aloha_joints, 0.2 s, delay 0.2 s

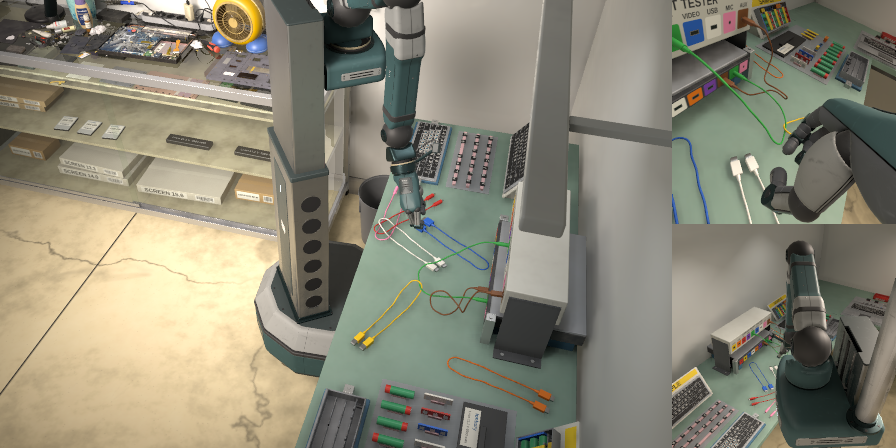R joints 88 54 127 -36 39, 106 -448 134, 38 -6 -92, -48 -87 -14, 10, tips 17 29 106, 18 65 108, 7 43 74. Torso joints 858. Base. Camera -495 -1496 1255, 24 68 -69, 95 -33 0
[1.543, 0.943, 2.213, -0.625, 0.682, 0.10, 0.017, 0.029, 0.106, 0.018, 0.065, 0.108, 0.007, 0.043, 0.074, 0.858, 0.000, 0.000, 0.000]

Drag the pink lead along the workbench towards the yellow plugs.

[1.690, 1.199, 2.267, -1.002, 0.574, 0.11, 0.017, 0.029, 0.106, 0.018, 0.065, 0.108, 0.007, 0.044, 0.074, 0.858, 0.000, 0.000, 0.000]
